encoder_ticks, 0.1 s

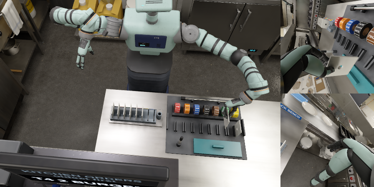R joints 131 95 -75 118 -131 131 -157, 396 -299 363, 0 0 -100, 92 -39 0, 81, tips 13 -10 103, 18 89 104, 3 90 105. L joints 58 77 -20 72 144 -101 -60, 564 414 197, 50 0 -87, 1 100 1, 0, tips 13 -32 104, 20 -44 106, 6 -45 105. Torso joints 231. Base. Camera 1071 10 1249, -50 -4 -87, -8 100 0
3544,3127,1196,3386,559,3536,263,81,13,-10,103,18,89,104,3,90,105,2705,2923,1825,2872,3686,900,1367,0,13,-32,104,20,-44,106,6,-45,105,231,0,0,2048

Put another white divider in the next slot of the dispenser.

3542,3128,1196,3387,560,3535,264,81,13,-10,103,18,89,104,3,90,105,2702,2922,1802,2985,3647,980,1435,0,14,-43,100,18,-38,103,5,-41,103,231,0,0,2048
